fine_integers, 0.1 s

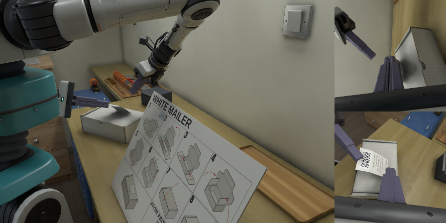R 474 -80 176, 4 70 -71, 100 -6 0, 0. L 378 -17 139, 71 -66 -25, -35 -1 -94, 0. Base. Camera -289 -738 494, 77 51 -38, 54 -84 -3
47419,-7960,17648,-18252,-17148,-7482,0,37807,-1685,13881,-11413,19336,-16640,9,0,0,0

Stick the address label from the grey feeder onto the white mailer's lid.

47379,-5276,15472,-18249,-17132,-7507,0,38046,-1636,12351,-12392,19915,-16354,0,0,-2,0
